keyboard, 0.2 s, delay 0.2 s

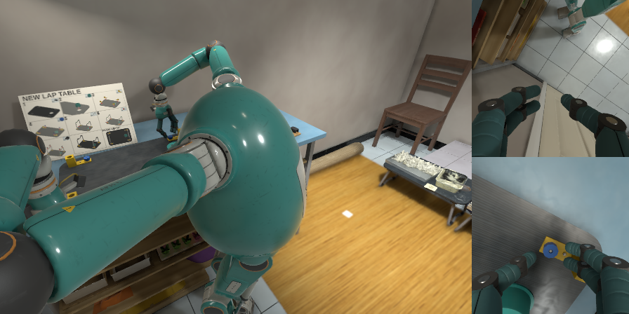R -334 561 1108, 6 100 5, 50 -7 87, 37, tips 0 -28 145, 12 28 146, -12 25 147. L -372 450 370, 0 100 1, 88 1 -47, 27, tips 0 23 145, 12 -21 147, -12 -21 147. Base. Camera 1466, -1 54 84, 100 1 0

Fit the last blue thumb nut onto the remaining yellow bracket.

R> d25 r19 w30 e6 z2
